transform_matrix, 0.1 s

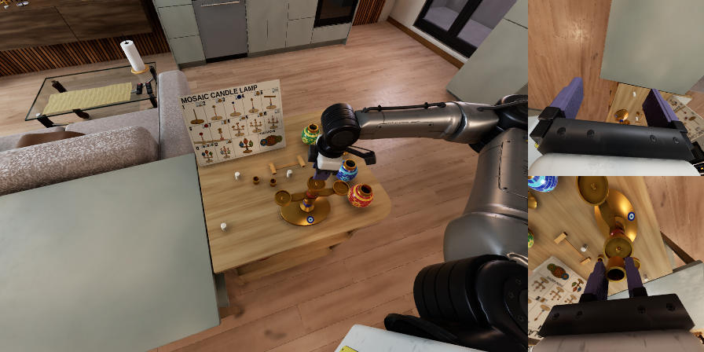R 348 -386 267, 0 0 -100, -69 72 0, 29. L 420 310 445, 0 0 -100, 93 -36 0, 94. Base. Camera 212 -46 749, 40 -36 -84, -66 -75 0
right matrix: -0.724 -0.689 0.003 0.348 -0.689 0.724 0.002 -0.386 -0.003 -0.001 -1.000 0.267; gripper: 0.029
left matrix: 0.362 0.932 0.001 0.420 0.932 -0.362 -0.001 0.310 -0.001 0.002 -1.000 0.445; gripper: 0.094
base: 0.000 0.000 0.000

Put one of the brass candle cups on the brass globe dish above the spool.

right matrix: -0.477 -0.879 0.003 0.343 -0.879 0.477 0.001 -0.385 -0.003 -0.002 -1.000 0.269; gripper: 0.000
left matrix: 0.362 0.932 0.001 0.420 0.932 -0.362 -0.001 0.310 0.000 0.002 -1.000 0.445
